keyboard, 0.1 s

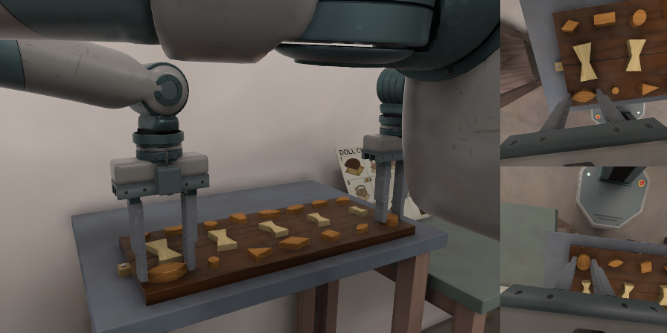R 287 279 748, 0 100 0, -90 0 -44, 34. L -124 280 527, 1 100 -2, 88 0 48, 60. Base. Camera 318, 0 23 97, 100 0 0

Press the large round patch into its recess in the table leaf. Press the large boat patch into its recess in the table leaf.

R> d1 f4 x12 L> f4 x11
